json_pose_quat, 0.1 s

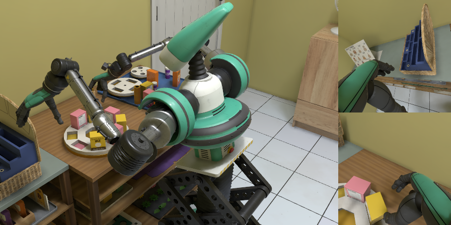R 607 32 893, -1 34 -94, 100 5 0, 57, tips 15 11 125, 23 83 126, 6 83 125, -10 41 66, -22 39 59. L 360 490 1087, -1 0 -100, -81 -59 1, 96, tips 15 12 123, 21 -106 124, 4 -106 125, -13 -107 122, -28 -104 102. Base. Camera -585 1079 1753, 51 -69 -52, -80 -60 2
{"right": {"position": [0.607, 0.032, 0.893], "rotation": [0.125, -0.677, -0.715, -0.121], "gripper": 0.057, "thumb": [0.015, 0.011, 0.125], "index": [0.023, 0.083, 0.126], "middle": [0.006, 0.083, 0.125], "ring": [-0.010, 0.041, 0.066], "little": [-0.022, 0.039, 0.059]}, "left": {"position": [0.360, 0.490, 1.087], "rotation": [0.002, 0.891, -0.455, -0.005], "gripper": 0.096, "thumb": [0.015, 0.012, 0.123], "index": [0.021, -0.106, 0.124], "middle": [0.004, -0.106, 0.125], "ring": [-0.013, -0.107, 0.122], "little": [-0.028, -0.104, 0.102]}, "base": [0.000, 0.000, 0.000]}

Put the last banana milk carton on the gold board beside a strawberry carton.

{"right": {"position": [0.600, -0.026, 0.892], "rotation": [0.126, -0.681, -0.712, -0.117], "middle": [0.006, 0.083, 0.126], "ring": [-0.010, 0.040, 0.066]}, "left": {"position": [0.359, 0.490, 1.087]}}
